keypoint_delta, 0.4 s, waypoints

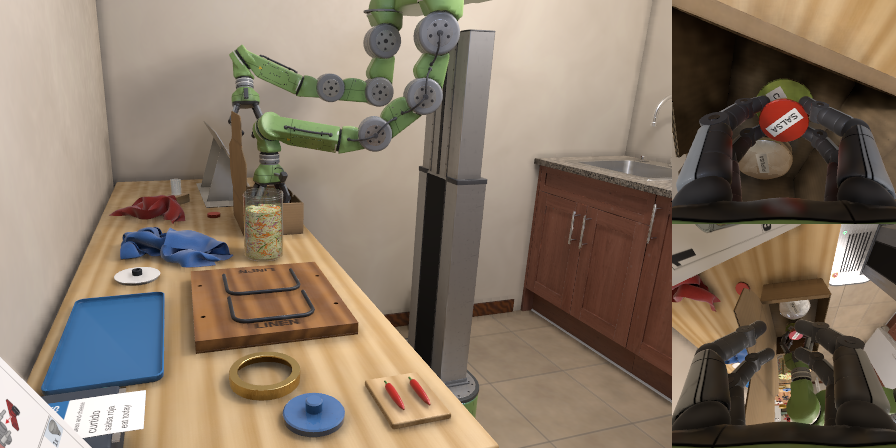R -289 192 1735, 10 93 -35, 97 -2 23, 30, tips 19 -27 146, 18 20 146, -18 20 146, -18 -20 146. L -190 406 1521, 0 100 0, -82 0 -58, 30, tips 19 23 146, 18 -23 146, -18 -25 146, -18 25 146. Base. Camera 460, 1 28 96, 100 -2 0

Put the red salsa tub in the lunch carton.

R436501506514486473504488478t500506501i500501501m500501501r500499501 L499505500512500509487500492t500494498i500509498m501512496r500490498 B500500500
